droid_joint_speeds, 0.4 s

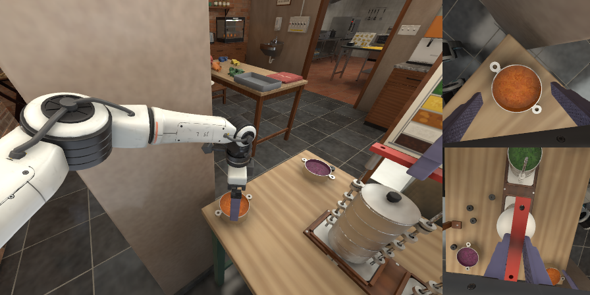R joints -10 126 24 104 -53 90 -8, 383 -373 329, 1 1 -100, -54 84 0, 23. L joints 98 -4 -115 64 -71 72 -32, 502 -45 77, 0 0 -100, 100 -8 0, 128. Torso joints 367. Base. Head 0 37. Camera 157 0 550, 80 0 -61, 0 -100 0

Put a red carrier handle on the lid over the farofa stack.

[-0.05, -0.10, -0.10, 0.18, -0.15, -0.20, 0.08, 0.88, 0.00, 0.00, 0.00, 0.00, 0.00, 0.00, 0.00, 0.00, 0.000, 0.000, 0.000, 0.000, 0.00, 0.00]
